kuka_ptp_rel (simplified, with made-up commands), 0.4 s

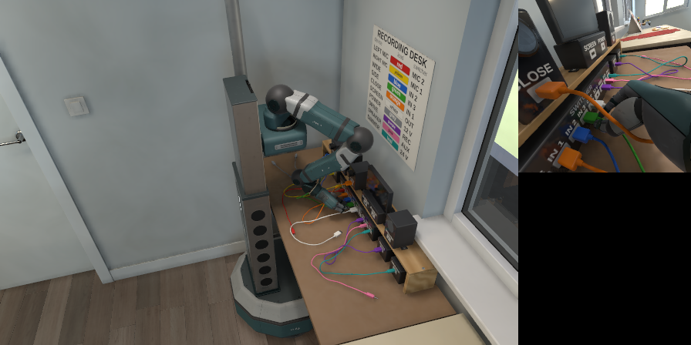R joints 42 103 128 -109 68, 286 -152 43, 79 5 -61, 1 -100 -6, 0, tips 14 36 124, 16 58 126, 6 44 74. Torso joints 773. Base. Camera -246 -1338 1219, 11 79 -60, 97 -21 -9

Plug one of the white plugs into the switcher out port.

PTP_REL {A1 -0.60, A2 -0.63, A3 -0.04, A4 0.81, A5 -0.08}
GRIP(0.0)
SET_middle({middle_x 0.0, middle_y 0.0, middle_z 1.2})
